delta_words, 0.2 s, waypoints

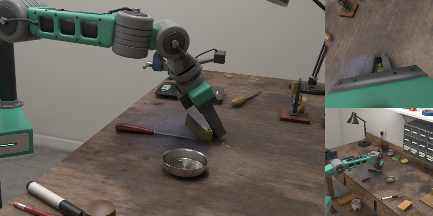R 153 313 838, 51 83 24, 26 11 -96, 20. Camera 338, 2 31 95, 100 -6 0

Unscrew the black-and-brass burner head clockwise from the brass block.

R left 1 down 1 tipaway 2 tipleft 1
